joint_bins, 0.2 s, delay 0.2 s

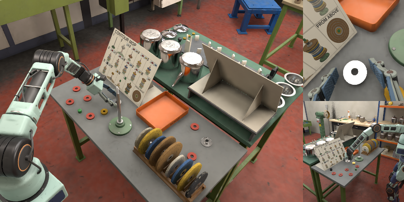R joints -33 79 4 59 -58 55 124, 652 223 38, 42 -49 -76, -76 -65 1, 78. Torso joints 434. Base. Camera -34 -514 1046, 57 40 -71, 61 -79 4

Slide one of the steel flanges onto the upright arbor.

128 128 128 128 128 128 128 144 128 128 128 128
